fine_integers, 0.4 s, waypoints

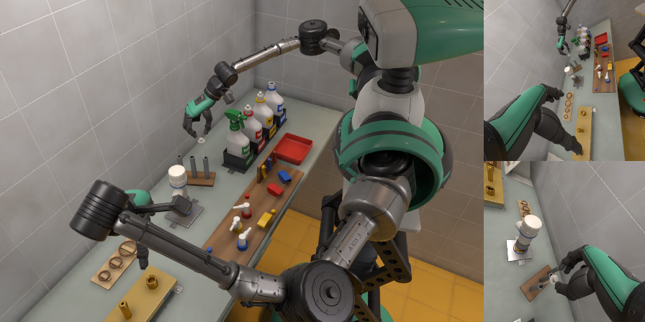R 546 -146 1055, 0 -2 -100, 86 51 0, 23, tips 15 27 125, 24 66 125, 6 66 125, -10 40 66, -22 39 60. L 439 422 1259, 0 1 -100, -35 94 0, 96, tips 15 12 123, 21 -106 124, 4 -106 125, -13 -107 122, -28 -104 102. Base. Camera 156 784 1823, 19 -72 -67, -97 -24 -2
54563,-14619,105521,15531,27187,-180,2335,1536,2724,12479,2373,6560,12524,615,6557,12527,-1007,4027,6581,-2160,3917,5977,43857,42214,125894,-5513,30896,72,9600,1504,1201,12308,2110,-10566,12424,397,-10620,12530,-1254,-10690,12154,-2814,-10438,10221,0,0,0

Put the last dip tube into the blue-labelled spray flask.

54561,-14720,103115,15633,27134,-197,1053,1541,3516,12482,2375,5960,12528,614,5904,12534,-999,4027,6532,-2133,3920,5980,43840,42190,125906,-5514,30896,75,9600,1504,1201,12308,2110,-10566,12423,397,-10620,12530,-1254,-10690,12154,-2814,-10438,10221,9,9,0
